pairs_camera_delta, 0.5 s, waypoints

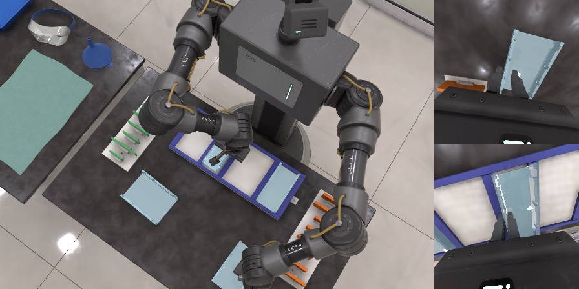R 43 30 1477, -7 23 97, -82 -56 7, 6. L 105 425 1340, 0 32 95, -80 -57 19, 20. Base. Camera 1454, 1 -32 -95

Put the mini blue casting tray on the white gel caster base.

R: position x=+0 y=+3 z=+7 rotation rx=+0.0 ry=-0.1 rz=+0.0 grip=-6 | L: position x=+0 y=+3 z=+8 rotation rx=+0.0 ry=-0.1 rz=+0.0 grip=+10 | base forward=+0 left=+0 turn_left=+0.0
